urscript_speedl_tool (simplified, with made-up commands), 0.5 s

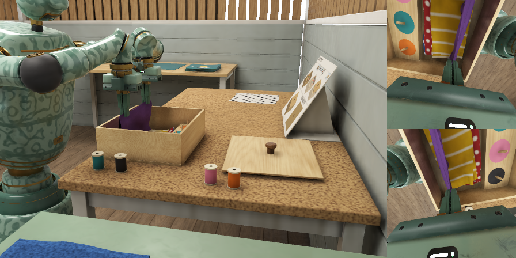R -216 267 1068, 1 100 -1, 97 -1 -24, 2. L -171 266 1240, 1 100 0, -97 1 25, 2. Base. Camera 1202, 0 29 96, 100 0 0

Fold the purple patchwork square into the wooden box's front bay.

right: speedl(in_tool([0.001, 0.047, 0.044, 0.00, 0.00, 0.00]), a=5)
right: rq_move(253)
left: speedl(in_tool([-0.001, -0.047, 0.044, 0.00, 0.00, 0.00]), a=5)
left: rq_move(253)
set_base([0.000, 0.000, 0.000])
